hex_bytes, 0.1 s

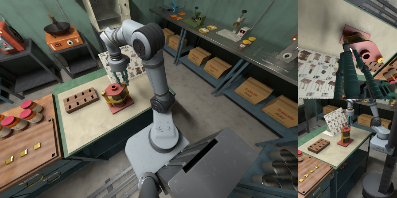R -178 525 490, 0 100 0, 12 0 -99, 42. Base. Camera 747, 0 83 55, 100 0 0

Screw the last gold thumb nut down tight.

80080179F800800800AC5800800800
